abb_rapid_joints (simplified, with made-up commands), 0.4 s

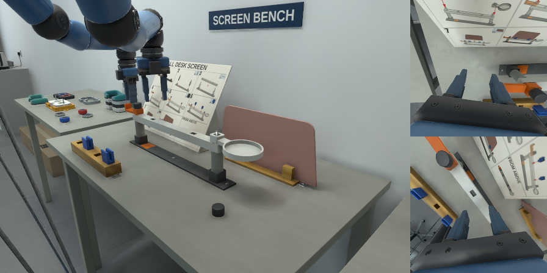R joints -35 34 65 0 -98 160, 533 107 199, 0 0 -100, 83 -56 0, 46. L joints 15 37 49 0 -86 143, 629 359 148, 0 0 -100, -39 -92 0, 53. Torso joints 832. Base. Camera -96 -592 387, 74 59 -33, 62 -79 -2
T_ROB_R: MoveAbsJ [-35.4,33.6,64.7,0.0,-98.0,159.8], v10, fine, tool0;
T_ROB_R: g_MoveTo 45.8;
T_ROB_L: MoveAbsJ [14.6,37.4,48.9,0.1,-86.2,142.6], v10, fine, tool0;
T_ROB_L: g_MoveTo 52.5;
Set_torso [832.1];
Set_base [0.0,0.0,0.0];

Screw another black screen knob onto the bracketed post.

T_ROB_R: MoveAbsJ [-32.5,22.3,80.5,0.4,-102.7,124.1], v200, fine, tool0;
T_ROB_R: g_MoveTo 51.8;
T_ROB_L: MoveAbsJ [7.5,25.5,75.7,-0.1,-101.4,158.7], v300, fine, tool0;
T_ROB_L: g_MoveTo 49.6;
Set_base [-0.4,-0.5,0.0];
